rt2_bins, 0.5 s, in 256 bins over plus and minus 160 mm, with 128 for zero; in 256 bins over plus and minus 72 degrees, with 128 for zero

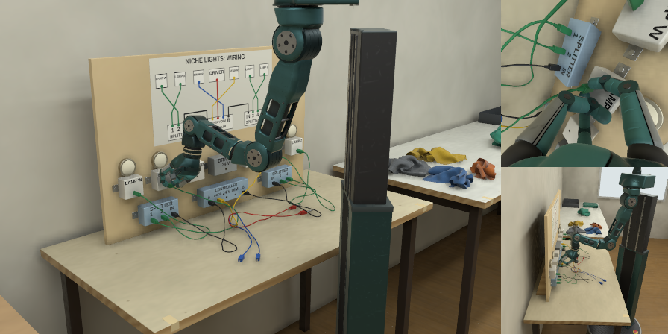R 485 -250 170, 56 -38 -73, 44 -61 66, 24, tips 0 29 105, 14 8 147, -13 8 147. Base. Camera 150 1479 735, 4 -96 -28, -100 -4 -1

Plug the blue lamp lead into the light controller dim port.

0 128 128 128 128 128 128 194 128 128 129 127 128 131 129 128 131 128 128 128
